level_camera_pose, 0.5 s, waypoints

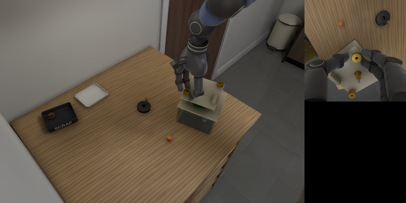R 146 580 579, -1 100 0, -38 0 93, 30, tips 0 -27 176, 15 25 178, -15 26 178. Base. Camera 754, 2 74 67, 100 -3 0
R537645395499600500462500593030t500500500i500500500m500500500 B500500500

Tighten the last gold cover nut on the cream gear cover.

R537645395500600500467500594018t500507500i500493500m500495500
